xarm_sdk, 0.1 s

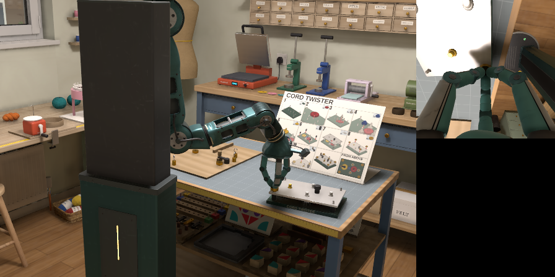R 295 -285 71, -1 1 -100, -82 58 1, 4, tips 0 -10 152, 9 5 152, -9 5 152. Base. Camera -1104 -643 651, 88 37 -29, 40 -92 2
arm.set_servo_cartesian([295.4, -284.9, 70.7, 179.4, 0.0, -125.2])
arm.set_gripper_position(24)
arm.move_thumb(0.0, -10.5, 152.2)
arm.move_index(9.0, 5.2, 152.4)
arm.move_middle(-9.0, 5.2, 152.4)
base.move(0.0, 0.0, 0.0)

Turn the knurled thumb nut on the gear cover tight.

arm.set_servo_cartesian([295.5, -286.0, 78.6, 179.4, 0.0, -103.2])
arm.set_gripper_position(28)
arm.move_thumb(0.0, -11.5, 153.2)
arm.move_index(8.9, 5.7, 152.8)
arm.move_middle(-9.2, 5.6, 152.5)
base.move(-0.1, 0.0, 0.0)
